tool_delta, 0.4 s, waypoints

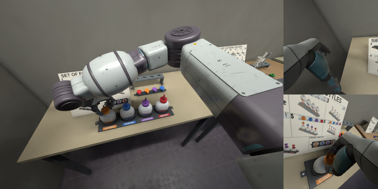R -219 454 346, -1 100 0, 52 1 86, 41, tips 22 27 153, 33 88 154, 9 89 154. L -563 176 257, 0 100 -1, 84 -1 -54, 119, tips 21 14 152, 30 -130 154, 6 -130 154. Base. Head -14 44. Camera 577, 0 69 72, 100 0 0

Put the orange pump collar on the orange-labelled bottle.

R501500501499499522499t500499500i500501500m500501500 L500499500500500500500 B501500500
